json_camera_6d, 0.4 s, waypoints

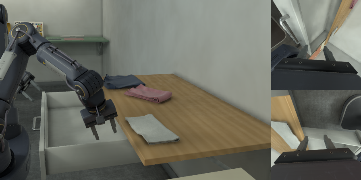R -106 151 989, 16 76 63, -92 35 -19, 55. L -493 21 1380, 74 61 -27, 61 -78 -9, 55. Base. Camera 1354, 3 -96 -28
{"right": {"position": [-0.106, 0.151, 0.989], "rotation": [0.368, 0.546, -0.753, -0.917, 0.349, -0.194], "gripper": 0.055}, "left": {"position": [-0.493, 0.021, 1.380], "rotation": [0.266, 0.096, 0.959, 0.614, -0.784, -0.092], "gripper": 0.055}, "base": [0.000, 0.000, 0.000]}

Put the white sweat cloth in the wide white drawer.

{"right": {"position": [-0.064, 0.139, 0.998], "rotation": [0.347, 0.488, -0.801, -0.926, 0.315, -0.209], "gripper": 0.055}, "left": {"position": [-0.351, 0.021, 1.329], "rotation": [0.100, 0.154, 0.983, 0.801, -0.598, 0.012], "gripper": 0.055}, "base": [0.000, 0.000, 0.000]}
